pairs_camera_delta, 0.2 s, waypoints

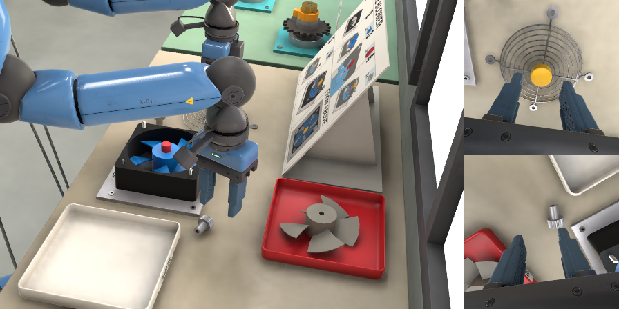R -18 76 1053, -7 81 59, -85 -36 39, 44. L -30 -137 1346, -6 81 58, 28 -54 79, 50. Base. Camera 746, 6 -81 -58

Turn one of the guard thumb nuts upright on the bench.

R: position x=-1 y=-1 z=+0 rotation rx=-0.2 ry=+0.0 rz=+0.1 | L: position x=-1 y=+0 z=-1 rotation rx=+0.0 ry=+0.0 rz=+0.0 | base forward=+0 left=+0 turn_left=+0.0
